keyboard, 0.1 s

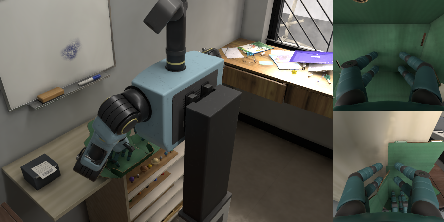R -127 985 1268, -22 95 -24, 76 0 -66, 24, tips 19 -20 131, 19 20 131, -19 20 131, -19 -21 131. L -219 996 1104, -4 100 2, -66 -1 -76, 44, tips 19 30 131, 19 -30 131, -19 -30 131, -19 31 132. Base. Camera 1865, 0 55 84, 100 0 0

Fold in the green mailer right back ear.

R> a1 r4 s10 x1 L> z2
